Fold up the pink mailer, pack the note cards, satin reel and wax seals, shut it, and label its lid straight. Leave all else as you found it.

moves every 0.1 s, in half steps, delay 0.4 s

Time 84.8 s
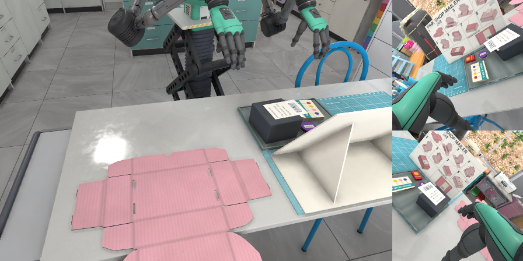C541 R527579430500600501547500412096t515488623i521606624m504606625r487607622l472604602e443572469 L602589473501600500453501588096t515512623i521394624m504394625r487393622l472396602e594595560

hold
B501497498
B502489494
B503477488
B505466481
B506456475
B507448471
B507441468
B508437466
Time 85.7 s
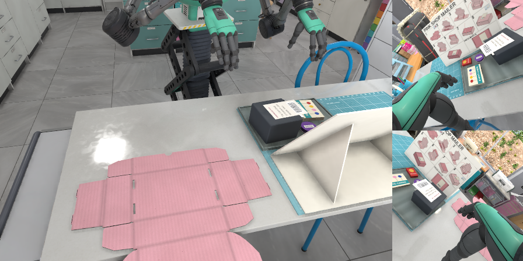C541 R516579425500600500544500410096t515488623i521606624m504606625r487607622l472604602e433572466 L593589465500600499456501590096t515512623i521394624m504394625r487393622l472396602e587595552

B508436464
B508436464
B508438466
B508443469
B507451472
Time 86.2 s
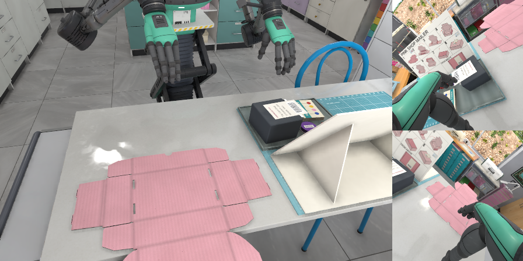C541 R479579409500600500535500406096t515488623i521606624m504606625r487607622l472604602e405572460 L559589441501600500465501594096t515512623i521394624m504394625r487393622l472396602e566595531

R504498502 B506459477
B504469483
B503481490
hold
hold
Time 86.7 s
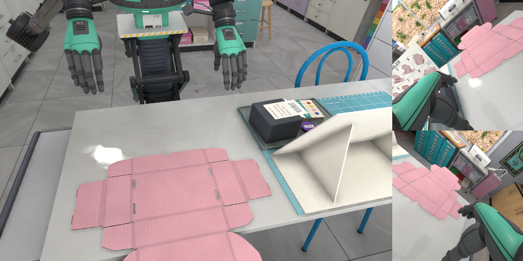C541 R436579396501600501524500403096t515488623i521606624m504606625r487607622l472604602e368572456 L519589419501600500476500597096t515512623i521394624m504394625r487393622l472396602e536595507

hold
hold
hold
hold
hold
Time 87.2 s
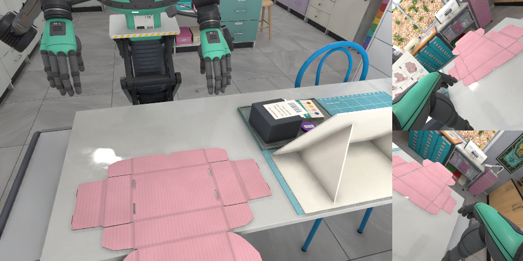C541 R428579394500600501521500402096t515488623i521606624m504606625r487607622l472604602e357572456 L511589415501600500479501598096t515512623i521394624m504394625r487393622l472396602e527595501

hold
hold
hold
hold
hold
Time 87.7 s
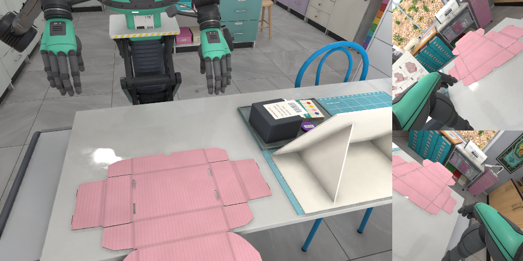C541 R427579394500600500521500402096t515488623i521606624m504606625r487607622l472604602e357572455 L511589415501600500479501598096t515512623i521394624m504394625r487393622l472396602e527595501

Li501500500r500511501l500502501
Li502500500m501500500r500542494l502524507
Lm502500500r502564467l506554496
Li502500500r503552448l507561468
Lr502524456l504538454
Ll502512463
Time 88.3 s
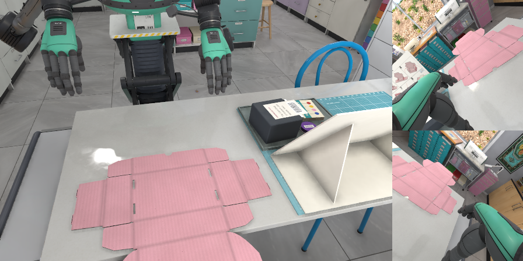C541 R427579394500600500521500402096t515488623i521606624m504606625r487607622l472604602e358572455 L511589415501600500479501598096t515512623i522394624m504394625r487400622l472398603e527595501

Lr500500495l500500483
Lr500499495l501500494
Lr500499496
Ri501500500r500489501l500498501
Ri502500500m501500500r500458494l502476507
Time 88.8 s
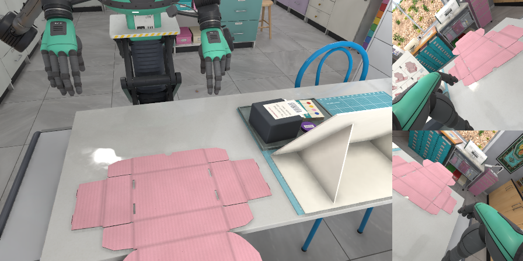C541 R427579394500600500521500402096t515488623i521606624m504606625r487607622l472604602e358572455 L511589415501600499479501598096t515512623i524395624m506394625r490461571l478461565e527595501

Rm502500500r502436467l506446496
Ri502500500m502500500r503449447l507439468
Rr502476456l504462454
Rl502488463
Rl500500483
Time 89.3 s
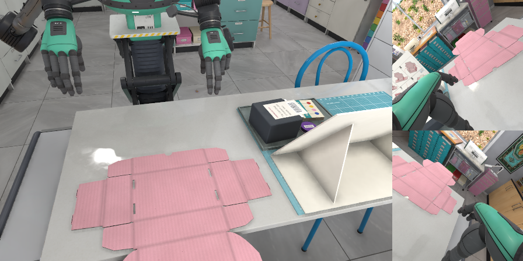C541 R427579394500600500521500402096t515488623i522605624m504606625r487591622l472598605e358572455 L511589415501600499479501598096t515512623i524395624m506394625r490460567l479461559e527595501

Rr500501495l501500494
R500506500r500500498e503510501 L500506500
R500522500r500500498e506532499 L500522500e496524498
R500542500503500501500r500500499e511554496 L500542500e495544496
R501554497e511566496 L500554500503500501500e495556496
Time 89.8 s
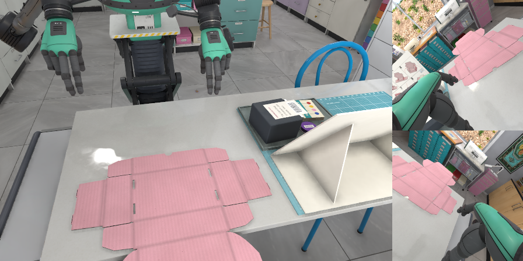C541 R427579394500600500521500402096t515488623i524605624m506606625r490539570l479539562e358572455 L511589415501600499479501598096t515512623i524395624m506394625r490460567l479461559e527595501

R501556497e508566498 L501556497e496556498
R500548500e505562497 L499546498e497554495
R499540503e508560493 L498538501e498552492
R499526503e511556487 L499528503e498550485
R499510503497500499500e511544484 L501512502497500499500e496538481
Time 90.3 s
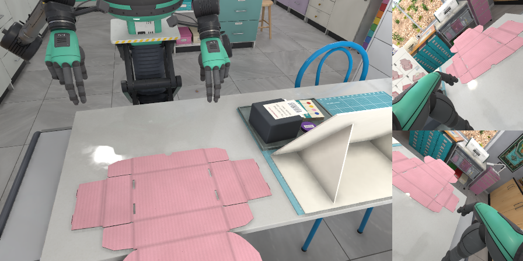C541 R427587394500600502521502402096t515488623i524605624m506606625r490540567l479539559e359582455 L511597415500600500478500598096t515512623i524395624m506394625r490460567l479461559e527603501

Re508520490 L502498499
hold
hold
hold
R505508476497498499500t500501500i500497501m500499500 L508504479497500499500t500499500i500503501m500501500
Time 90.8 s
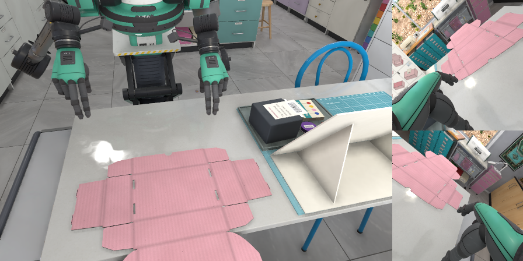C541 R427597394501600500522500402096t515488623i524605624m506606625r490540567l479539559e362598452 L511607415500600499479501598096t515512623i524395624m506394625r490460567l479461559e526617497

R508512455495498499500t500505501i500492501m500495500 L518506457495498499500t500495501i500508501m500505500
R512514446492496498500 L522508447492498498500
R513514448491496496500t500508501i500495500m500495500 L523508449492500498500t500493501i500505500m500505500
R512514449491496496500t500506501i500496500m500495500 L523506449492500498500t500494501i500504500m500505500
R512512449491496496500t500506500i500495500m500495500 L523506449490498499500t500494500i500505500m500505500
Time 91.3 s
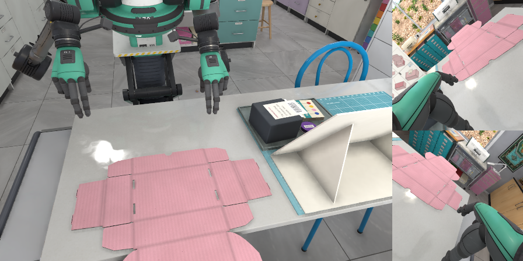C541 R428597391501600499522499403096t515488623i524604625m506606625r490540567l479539559e363597452 L512606412501600498478502598096t515512623i524396625m506394625r490460567l479461559e526616496

R513514448489496497500t500505500i500495500m500495500 L522506447489498497500t500495500i500505500m500505500
R513514448490496499500i500496500m500495500 L521506448491498496500t500496500i500505500m500505500
R511514447492496498500t500505500i500495500m500495500 L522506450492500498500t500495500i500505500m500505500
R512512449491496496500t500505500i500495500m500495500 L522506450490500499500t500495500i500505500m500505500
R512514449491498496500i500495500m500495500 L523506449490498499500i500505500m500505500
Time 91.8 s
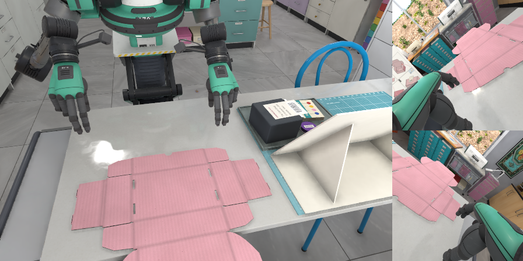C541 R431600379503600493525492404083t515498625i524594626m506598625r490540567l479539559e365597450 L518608399502600492478508597084t515503625i524406625m506402625r490460567l479461559e527614492

R512514449489498497500t500504500i500495500m500495500 L522506447490498499500t500496500i500505500m501505500
R512514449489496497500t500504500i500495500m500495500 L522506447489498497500t500496500i500505500m501505500
R512514449491496496500t500504500i500495500m500495500 L522506450491500496500t500496500i500505500m500505500
R512512446491496496500t500504500i500495500m500495500 L522504450492500498500t500496500i500505500m500505500
R512512446491496496500t500504500i500495500m500495500 L523506449490498499500t500496500i500505500m500505500
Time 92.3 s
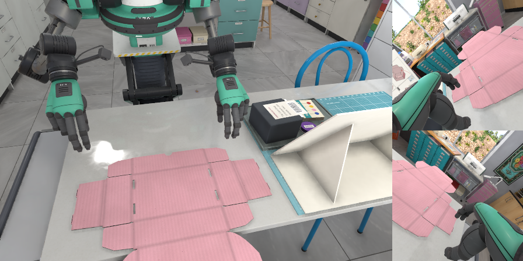C541 R434604365505599485528484405069t515505624i524587625m506590625r490540567l479539559e369597448 L524610385504599484477516596069t515495624i524414625m506410625r490460567l479461559e527611487

R512514449489496497500t500504500i500495500m500495500 L522506447490498499500t500496500i500505500m500505500e511482479
R512514449489496497500t500504500i500495500m500495500 L522506447489498497500t500496500i500505500m500505500e516478479
R512514449492496498500t500504500i500495500m500495500 L523504449491498496500t500496500i500505500m500505500e517476478
R513512448492496498500t500504500i500495500m500495500 L522506450492500498500t500496500i500505500m500505500e510478478
R512514449491498496500t500504500i500495500m500495500 L522506450490500499500t500496500i500505500m500505500
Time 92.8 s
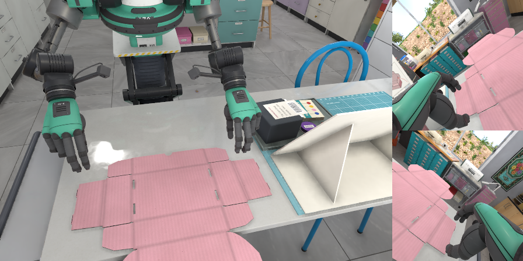C541 R437608349509597477531476408054t515511624i524578625m506582625r490540567l479539559e376596444 L530611370506597476476524594055t515489624i524422625m506418625r490460567l479461559e528607480

R512514449491498496500t500504500i500495500m500495500 L523506449490498499500t500496500i500505500m500505500
R512514449491496496500t500505500i500495500m501495500 L521506448492498498500t500495500i500505500m500505500
R513516448492496498500t500505500i500495500m501495500 L519510449492500498500t500495500i500505500m500505500e502470471
R513520451495498499500t500505500i500495500m500495500 L517516450t500495500i500505500m500505500e509464472
R513524451495498499500t500505500i500494500m500495500 L517522450495498499500t500495500i500505500m500505500e501462467
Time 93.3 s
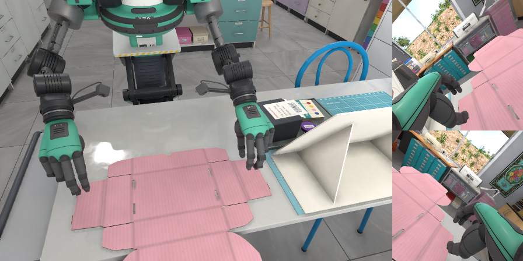C541 R440611336511595471533469411042t515516624i524571625m506575625r490540567l479539559e381595440 L536613357508595470476531592042t515484624i524429625m506425625r490460567l479461559e530602475

R512528453t500505500i500494500m500495500 L513526451t500495500i500506500m500505500
R511526456t500505500i500494500m500495500 L508526455t500495500i500506500m500505500
R507516473t500505500i500494500m500495500 L504518472t500495500i500506500m500505500
Rt500505500i500494500m500495500 Lt500495500i500506500m500505500
Rt500505500i500494500m500495500 Lt500495500i500506500m500505500
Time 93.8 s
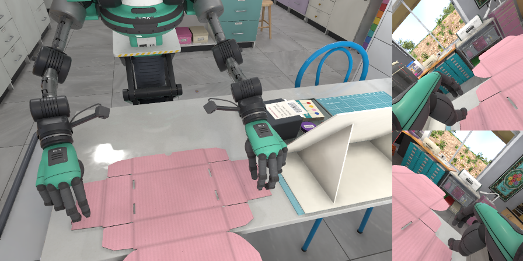C541 R443617321514593466535463414025t515524625i524562626m506566625r490540567l479539559e392588433 L541617342510593465476537590026t515476625i524438626m506434625r490460567l479461559e529591464

Rt500505500i500494500m500495500 Lt500495500i500506500m500505500
R498500501t500505500m500495500 Lt500495500m500505500
Rt500505500m500495500 Lt500494500m500505500
Rt499506500m500494500 Lt499494500m500505500
R498510501t499506500 L498510501t499494500m500504500
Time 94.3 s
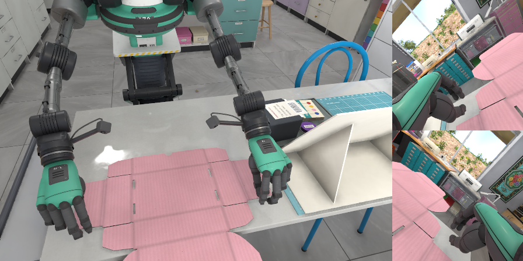C541 R444620316514593465535463414011t515531625i524554626m506559625r490540567l479539559e396585431 L542620337510593464476537590012t515470625i524446626m506441625r490460567l479461559e527587461

R498522501t500506500 L496522500t500494500
R496532500t500504499i499499499m500498499 L495532499500502500500t500496499i499502499m500502499
R496532500t501512496i498494498m499494497r500501498l500501499 L496532498t502487495i498506497m499507496r500500498l500499499
R496532500502502499500t502520492i497491496m499490495r500500497l500500497 L497530499t502480491i497510495m499510494r500500497l500500497
R498530501t502516494i498492497m499492496r500500497l501500497 L496526500t502482493i498508497m499509496r500500497l501500497
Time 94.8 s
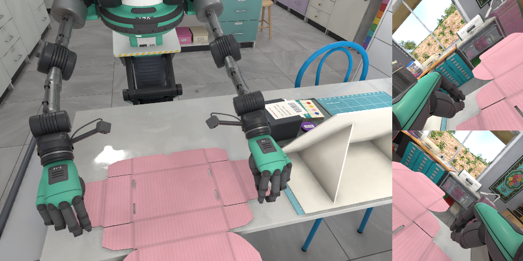C541 R444621317514593465535462414000t515538625i524550626m506551626r490540567l479539559e396585432 L542621337510593464476537590000t515462625i524450626m506448626r490460567l479461559e527587461

R498520501t501506498i499497499m500497499r500500497l501501497 L496516500t501493498i499504499m500504499r500500497l501499497
Rt500501500i500499500m499500500r500500497l501501498 Lt501496498i499503499m499502499r500500497l501499498
Rt501499499i500499499r500500497l500501498 L499514498t502493496i498505497m499505497r500500497l500500498
Rt501501499r500501498l499500500 Lt504477487i496514493m498513492r500500497l500500498
Rt503516493i498491496m499492495r500501499l500500501 Lt507464476i494521489m498520487r500500497l500500498
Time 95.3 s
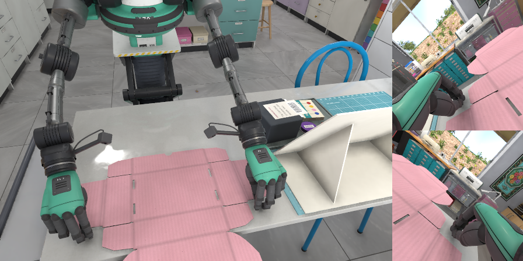C541 R443629317514593466534463414000t515543624i523549625m506549625r490540564l479539557e398586432 L541628336510593463476538589000t515455623i524450625m506450625r490460564l479461557e525587460

Rt506536478i495482490m498482488r500501499l500500499 Lt507464475r500499497l500499498
R499512498t507540473i494481488m498480486r500501498l501501498 Lt505466477i492517491m495518488r500499497l500499498
R499516498t506533479i495485491m498484490r500501497 Lt506466477i494519490m496519488
Rt505528483i496485492m498486492l500501498 Li494519489m497519488r500499498l500499499
R500512500t506534476i494480489m497483488r500501497l500500498 Ll500499499
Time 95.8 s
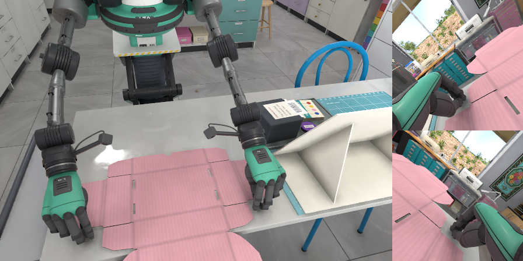C541 R443629317514593465534463414000t515543623i524548625m505550625r490541561l478540555e398586432 L541628336510593463476538589000t517453621i526452624m508450624r490460560l479460553e525587460

Rl500501498 Li494520489r500499499
Lt507466477m497520487r499498499
Rt506534477m497482489r499501499 L501510502t506468478i495517490m497519488
Rt506535477 Lt504474484i496514493m497515492r500499498l500499498 B494500500
Lt502482489i498510495m498511494r500499498 B481500499
Lt501489494i500507498m497507497r500499498 B465500498
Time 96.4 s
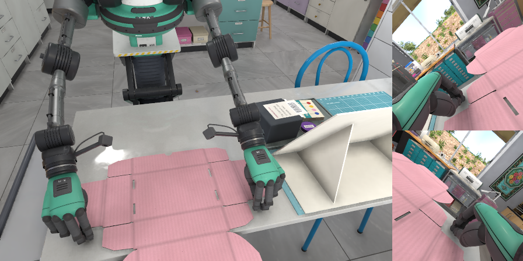C541 R442630317514593465534462414000t515548621i524549625m506548623r490542556l478542551e398586432 L540628336510592463477538589000t515452621i523452624m506450624r490458556l478458551e525587460

Rm498481488 Lt499498497i500503499m495503499r500499498l500499498 B452501496
Rt506533477i492476488m497480488 Lt498507500i499500500m496500501r500499499l500499499 B444501496
Lt499507501r500500502l501501502 B442501496
Rt506532478i492477488 Lt501501501i499502500m501503500r500501504l501502504 B445500497
Rt506534478 Lt504483493i497505497m500513493r500502505l501503505 B453500497
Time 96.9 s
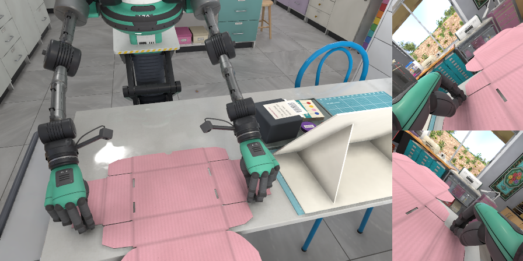C541 R440630325514593465534462414000t515549621i524549625m506549624r490543556l478542551e397586439 L538628345510592463477538590000t516451620i527452625m506448625r490456554l478457549e523587467

Rt506533478i492480489 Lt506468482i495513492m499520487l501501503 B466500497
Rt500502499i500498499m499499500r500501498l500501498 Lt507466478i493517490m500522485r499500500l500500501 B481501498
Rt502520489i496488495m498489495 Lt506473483i493519490m501516490l500499499
Rt499498500i500499500m499501501r500501498 Lt505477486i495520490m499516490r500499498
Rt501517491i498490496m498492496 Lt504479487i495515492m498514492
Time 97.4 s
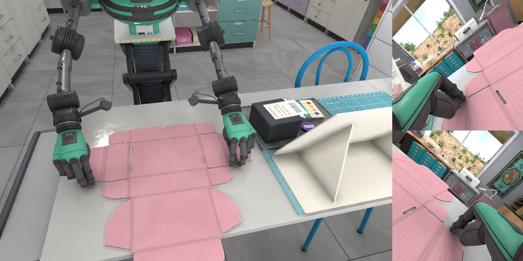C541 R431630355514592464532462413000t515548622i524546624m506548624r490543556l478542551e389586471 L529628373509592463478538590000t514448618i523453624m503453623r490458558l478459553e516588497

Rt504533479i498479489m496486490r500500501l500499501 Lt504477486m498513492
Rt506536475i493479488m499482487 Lt504475485i494516491m499514491
Rt506530479i494483490m500483489l501499502 Lt503479486i495514492m498512492r500499498l500500499
Ri495482490m498483489r500500501 Lt501486491i497511495m498509495l500499498
Lt500494495i499507498m499505498r500499498
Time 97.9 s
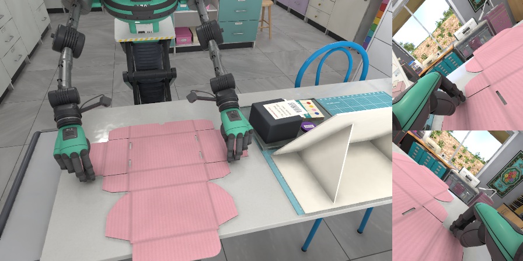C541 R431630356514593465532462413000t514552619i524546624m503547623r490544554l478543549e389586473 L529628375509593463478538590000t516446618i524453624m506454623r490457557l478458552e516587498

Rt506528480i494482489 Lt497502499i499502500m498501501r499499498l500499498
Lt495509502i499498501m497497503r499499498
R501502497500500500500t505527481i495482491m498484490 L502502499500500500500t497510503m500496504r500500501l501501501
R499502505t502520486i496487494m498488493r500501498l500501498 L500504504i500498501m500495504r500501503l501502503
R496504516t501514491i498490496m498491496 L498506520t497508502i500502499m500496503r500502504l501502504
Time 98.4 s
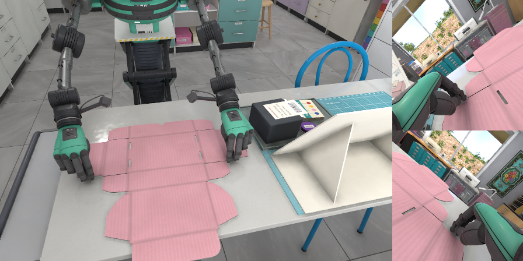C541 R431630356513593465532462413000t516554619i523547624m506546623r490543556l478542551e389586473 L529628374509593463478538590000t517446618i527452625m506454623r490456555l478457550e516587498

R491504536t499506495i500493497m498495499r500501498 L495508538t496508502i501501500r500502504l501501504
R488504551t497499498i500495498m497498501r499501498l499501498 L493508555i501501500r500501503e527552554
R486506559t494491501i500499500m497502503 L491508563503498501500e529552562
R486506562t497491502r500500501l501499502 L489508567t496508502m499496502r500500501
R487508564t497492502i501501500r500499504l502498504 L487508568
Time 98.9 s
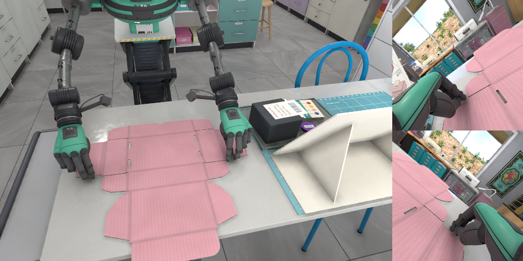C541 R430630359514592464533462414000t518554619i526547625m507546623r490544554l478543549e384591476 L528628378509592463478539590000t515450618i526453625m504454624r490458558l478459553e518593503

R488508565i501502501m500504502r500498505l502497505 L488508570
R488508565503498501500i501500500m500502502r500498504l501498504 L488508570t496507502
R488508565t496494502 L488506570t496507502
R486508566r500499501 L488506570503498501500
R486508566r500500501l500500501 L490506569
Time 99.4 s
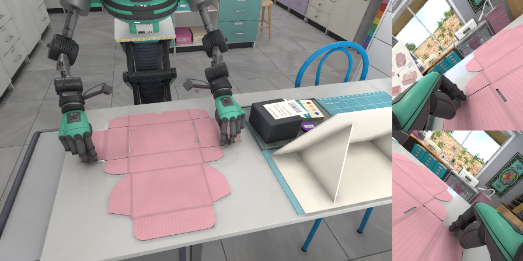C541 R428630374514592464533461414000t515550618i526547625m504546625r490543556l478542551e374600485 L526628393510592463478539590000t515451618i527452625m504453625r490458560l479459554e523603515

R488508565i501501500r500500501 L490506569m500499501
R488508565t496493501m500501500 L490506569
R489508553 L490506557
R494508529t495494501 L495506531t496504502
Ri502502501 L499506510m501500500
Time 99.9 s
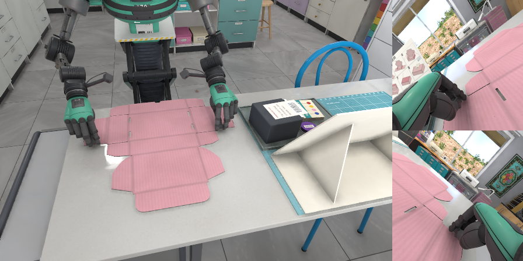C541 R425630391514592464534461414000t515550618i526547625m504547626r490541560l478540554e364606497 L523628411510592463477538589000t515453618i527451625m504452625r490458560l479459554e526611531

Rt495494502
hold
R498502501 L501500502
R498488501t495494501e511490507 L500488500i499502499e470496501
R500476500e522484513 L502476499e448488503
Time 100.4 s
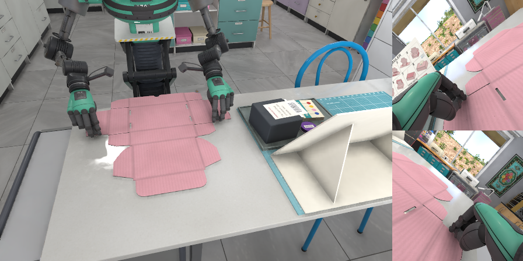C541 R424630399514592465534462414000t515549617i526546624m504546625r490542560l478540554e359608505 L521628420510592463477538589000t515454618i527451625m504452625r490458560l479459554e528614541

R500474500i503505501m500504501e524482514 L500474500i499498501e445484502
R499494503t495494502e519496512 L500494504e457496502
R500504500e511504507 Lt495503502e475504501
R499506498e504504502 L499506498
Re500502500 Li500501500
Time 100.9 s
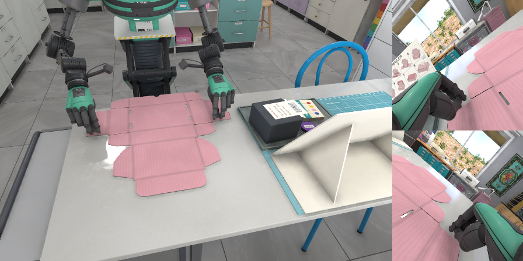C541 R424626399514593465534462414000t515548616i526547625m504546625r490542560l478540554e361607506 L521625420510593464477537590000t515454619i527452625m505452625r490458560l479459554e522613541

hold
R502494503498498501500 L498494501
R507478508491494505500m500503502 L494478497503506501500i499501500
R509464520482490508500 L483464491509518499500
R505470548465480516500 L456466496519538496500
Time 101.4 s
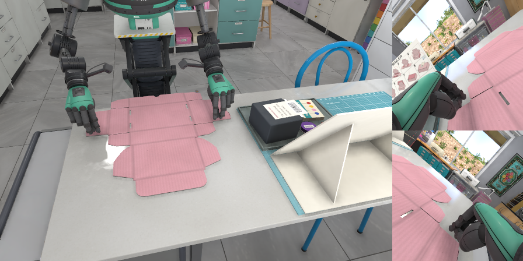C541 R423627399514593465534463414000t515548616i526547625m504546624r490542560l478540554e364606507 L521625420510593464477537590000t515454620i526450626m505451626r490458560l479459554e517613541

R499484580450470522500 L425478507526556494500
R493500606443462522500 L402488516529574490500
R489506618444458519500 L390492519531586489500
R488508621451456515500i502505501 L387496518531592493500
R487508619458454511500 L389496517531592501500
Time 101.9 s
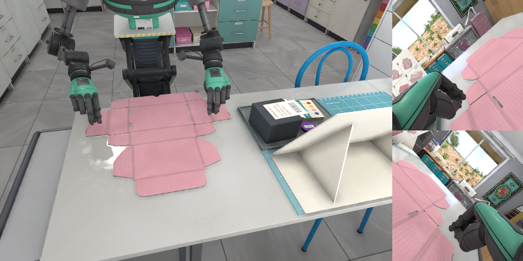C541 R425621406511586450547452426000t515548617i526547625m504546625r490542560l478540554e359606511 L514619419506596471495529596000t515454620i526450626m505451626r490458560l479459554e521610537

R488510614460450512500 L396500517530586508500i499502500
R490510608459448517500 L407504516529576513500
R491508591455444529500 L428516512523558515500
R492506572452442540500 L453526507513538511500e481476467
R495506550453438551500 L477538504506518506500e495490487
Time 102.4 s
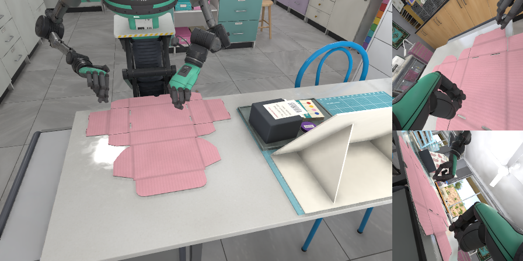C541 R422621439528557423576438482000t515548617i526548625m504546625r490542560l478540554e335594541 L484618425499600499571501570000t515454620i526450626m505451626r490458560l479459554e524598517

R497508534458438555500 L496542500t496503500
R498520520464444549500 L500540500501500502500
R495540512472456540500 L500528500
R494568506483472526500 L501518502
R497586502492486514500t495494502 Lm500497502
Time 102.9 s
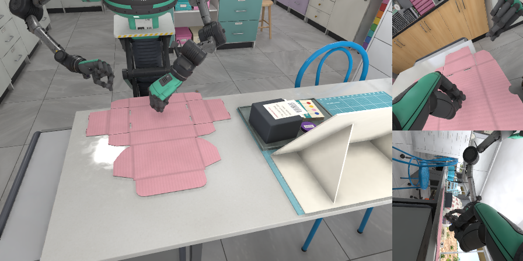C541 R422622456550541424586469540000t515548617i526548625m504546625r490542560l478540554e323576537 L473624428494599512589500545000t515454620i525451625m505451626r490458560l479459554e519592509

R502562499497494506500 Lt496502500
L504516502
Lm499496503
Lt497502500
hold
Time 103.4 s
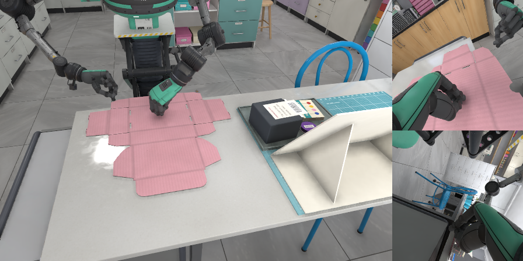C541 R421638459560542432575500567000t515548617i526548625m504546625r490542560l478540554e323574524 L472628427493599511589501545000t515456619i525451625m505454623r490458560l479459554e518593510

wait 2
Lt497502500
R501500497m500503501
Lm499495503
Lt497502501
R502500499
R513500483502500499500
R532498456 Lt498503501
R537488445 Lm499495504
